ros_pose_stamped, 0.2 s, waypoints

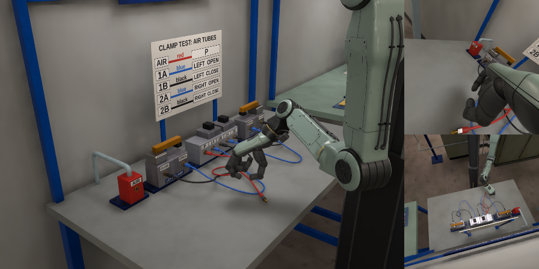R 147 -334 83, 11 10 -99, 74 -67 2, 11, tips 22 35 129, 23 78 130, 8 52 90, -13 49 80. Base. Camera 776 545 689, -44 -81 -38, -88 48 -2
pose: {position: {x: 0.1467, y: -0.3343, z: 0.0830}, orientation: {x: -0.911, y: -0.405, z: -0.072, w: 0.021}}
gripper: {position: 0.0112}
thumb: {thumb_x: 0.0223, thumb_y: 0.0349, thumb_z: 0.1286}
index: {index_x: 0.0233, index_y: 0.0778, index_z: 0.1305}
middle: {middle_x: 0.0083, middle_y: 0.0524, middle_z: 0.0898}
ring: {ring_x: -0.0133, ring_y: 0.0486, ring_z: 0.0801}
base: {forward: 0.0000, left: 0.0000, turn_left: 0.000}

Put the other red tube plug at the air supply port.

pose: {position: {x: 0.1184, y: -0.3289, z: 0.0739}, orientation: {x: -0.877, y: -0.475, z: -0.066, w: 0.034}}
gripper: {position: 0.0115}
thumb: {thumb_x: 0.0225, thumb_y: 0.0342, thumb_z: 0.1284}
index: {index_x: 0.0239, index_y: 0.0779, index_z: 0.1298}
middle: {middle_x: 0.0083, middle_y: 0.0525, middle_z: 0.0899}
ring: {ring_x: -0.0133, ring_y: 0.0486, ring_z: 0.0802}
base: {forward: -0.0001, left: 0.0000, turn_left: 0.000}
